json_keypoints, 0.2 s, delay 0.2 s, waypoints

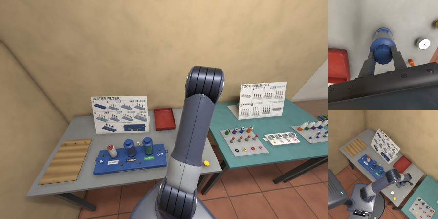R 285 -360 128, 0 0 -100, -99 14 0, 36. Base. Camera 6 100 790, 58 -46 -67, -63 -78 0
{"arm": {"points": [285.0, -360.1, 248.4, 313.3, -364.2, 128.5, 257.4, -356.2, 128.4]}, "base": [0.0, 0.0, 0.000]}

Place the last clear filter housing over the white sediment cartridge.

{"arm": {"points": [285.0, -361.6, 248.7, 295.5, -362.1, 128.7, 275.2, -359.2, 128.7]}, "base": [-0.3, -0.8, 0.000]}
